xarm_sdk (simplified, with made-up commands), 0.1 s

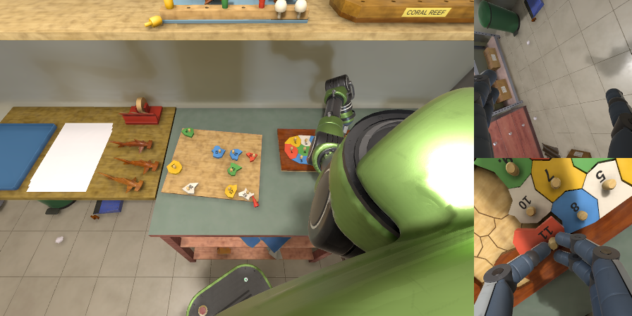R 404 -740 73, 3 3 -100, 94 35 4, 3, tips 0 -11 146, 12 11 148, -12 7 146. L 188 525 3, 59 14 -80, -72 -36 -60, 126, tips 0 75 145, 12 -74 147, -12 -74 147. Base. Head -32 56. Camera 93 -40 819, 47 -29 -83, -53 -85 0
right.set_servo_cartesian([404.3, -740.3, 73.0, 177.9, -1.0, 110.4])
right.set_gripper_position(23)
right.move_thumb(0.0, -11.3, 145.8)
right.move_index(11.5, 11.3, 148.0)
right.move_middle(-11.5, 7.3, 145.9)
left.set_servo_cartesian([188.4, 524.9, 2.8, -143.1, -6.4, -68.5])
left.set_gripper_position(850)
left.move_thumb(0.0, 75.2, 145.4)
left.move_index(11.5, -74.1, 146.5)
left.move_middle(-11.5, -74.1, 146.5)
base.move(0.0, 0.0, 0.0)
head.move(-31.9, 56.0)

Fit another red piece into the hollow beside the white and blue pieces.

right.set_servo_cartesian([403.9, -742.3, 60.3, 178.0, -0.8, 110.8])
right.set_gripper_position(0)
right.move_thumb(0.0, -8.7, 144.8)
right.move_index(11.5, 6.5, 146.4)
right.move_middle(-11.5, 7.4, 145.8)
left.set_servo_cartesian([188.7, 524.9, 2.8, -143.2, -6.5, -68.5])
base.move(0.0, 0.1, 0.0)
